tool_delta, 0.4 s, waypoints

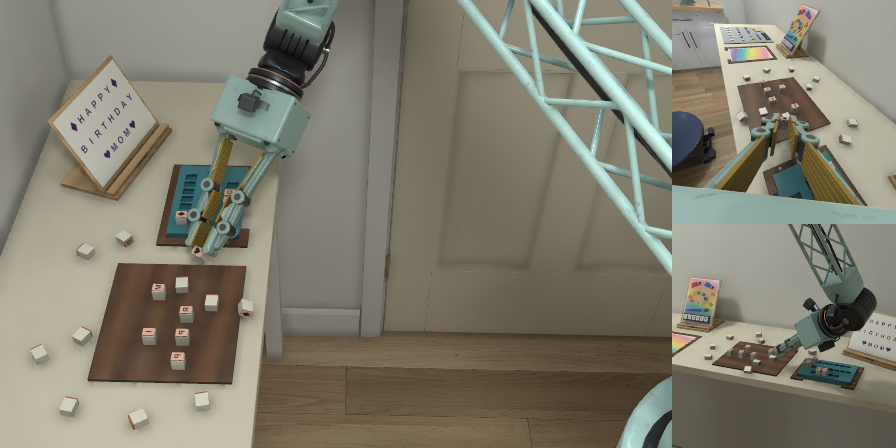R -185 968 959, -40 60 -70, -87 0 50, 17. Base. Camera 1035, 1 70 71, 100 -1 0

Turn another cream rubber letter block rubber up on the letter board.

R480482508504525498492 B500500500
